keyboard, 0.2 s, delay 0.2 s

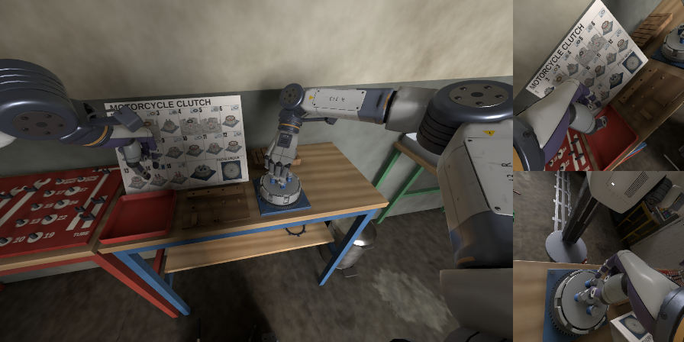R 81 369 394, -1 100 0, -37 0 -93, 9, tips 15 30 124, 16 64 126, 7 43 74, -10 40 66, -22 40 59. L -252 275 325, 0 100 0, -9 0 -100, 11, tips 15 -28 124, 15 -66 126, 7 -43 74, -10 -40 66, -22 -39 59. Base. Camera 1307, 0 65 76, 100 0 0

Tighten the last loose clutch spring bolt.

R> q23 little 0 -1 1
